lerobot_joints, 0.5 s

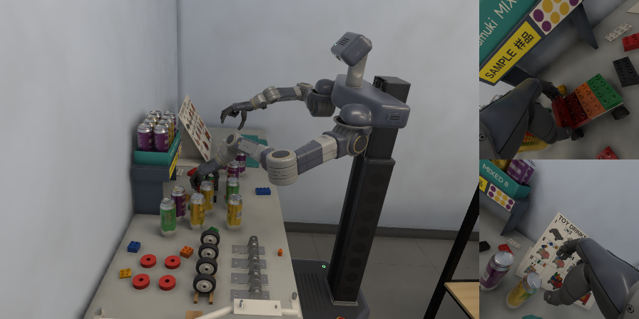R joints 80 89 -85 125 45 -56 58, 493 -271 1038, 37 0 -93, 93 0 37, 73, tips 15 3 124, 24 91 125, 7 91 125, -10 41 66, -21 39 59. L joints 30 81 -97 87 46 -66 69, 581 97 886, 1 1 -100, -100 -1 -1, 57, tips 14 -12 124, 24 -84 125, 7 -84 125, -10 -42 56, -22 -42 51. Torso joints 553. Base. Camera 484 1296 1568, -3 -91 -42, -100 0 6
{"right_j1.pos": 80.1, "right_j2.pos": 88.6, "right_j3.pos": -85.1, "right_j4.pos": 124.9, "right_j5.pos": 44.9, "right_j6.pos": -56.0, "right_j7.pos": 57.8, "right_grip.pos": 76, "right_thumb_x.pos": 15.2, "right_thumb_y.pos": 2.8, "right_thumb_z.pos": 123.9, "right_index_x.pos": 24.1, "right_index_y.pos": 91.3, "right_index_z.pos": 125.3, "right_middle_x.pos": 6.6, "right_middle_y.pos": 90.9, "right_middle_z.pos": 124.9, "right_ring_x.pos": -9.8, "right_ring_y.pos": 40.7, "right_ring_z.pos": 65.9, "right_little_x.pos": -21.4, "right_little_y.pos": 38.7, "right_little_z.pos": 59.3, "left_j1.pos": 30.0, "left_j2.pos": 80.7, "left_j3.pos": -96.9, "left_j4.pos": 87.5, "left_j5.pos": 46.0, "left_j6.pos": -66.0, "left_j7.pos": 68.7, "left_grip.pos": 59, "left_thumb_x.pos": 14.3, "left_thumb_y.pos": -11.7, "left_thumb_z.pos": 124.5, "left_index_x.pos": 23.5, "left_index_y.pos": -83.6, "left_index_z.pos": 125.4, "left_middle_x.pos": 6.6, "left_middle_y.pos": -84.0, "left_middle_z.pos": 124.7, "left_ring_x.pos": -10.4, "left_ring_y.pos": -42.3, "left_ring_z.pos": 56.0, "left_little_x.pos": -22.0, "left_little_y.pos": -42.1, "left_little_z.pos": 50.7, "t1.pos": 553.2, "forward.pos": 0.0, "left.pos": 0.0, "turn_left.pos": 0.0}

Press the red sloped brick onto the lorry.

{"right_j1.pos": 79.9, "right_j2.pos": 88.7, "right_j3.pos": -85.0, "right_j4.pos": 124.6, "right_j5.pos": 45.1, "right_j6.pos": -56.1, "right_j7.pos": 57.8, "right_grip.pos": 76, "right_thumb_x.pos": 15.3, "right_thumb_y.pos": 2.5, "right_thumb_z.pos": 123.8, "right_index_x.pos": 24.1, "right_index_y.pos": 91.3, "right_index_z.pos": 125.3, "right_middle_x.pos": 6.6, "right_middle_y.pos": 91.2, "right_middle_z.pos": 124.8, "right_ring_x.pos": -9.8, "right_ring_y.pos": 40.8, "right_ring_z.pos": 66.3, "right_little_x.pos": -21.2, "right_little_y.pos": 38.8, "right_little_z.pos": 59.4, "left_j1.pos": 30.1, "left_j2.pos": 80.3, "left_j3.pos": -96.8, "left_j4.pos": 87.2, "left_j5.pos": 45.8, "left_j6.pos": -66.1, "left_j7.pos": 68.1, "left_grip.pos": 44, "left_thumb_x.pos": 17.8, "left_thumb_y.pos": -50.1, "left_thumb_z.pos": 114.6, "left_index_x.pos": 21.8, "left_index_y.pos": -62.3, "left_index_z.pos": 122.4, "left_middle_x.pos": 6.0, "left_middle_y.pos": -63.7, "left_middle_z.pos": 120.2, "left_ring_x.pos": -10.6, "left_ring_y.pos": -42.5, "left_ring_z.pos": 55.9, "left_little_x.pos": -21.3, "left_little_y.pos": -41.3, "left_little_z.pos": 51.2, "t1.pos": 552.2, "forward.pos": -0.2, "left.pos": 0.1, "turn_left.pos": 0.0}
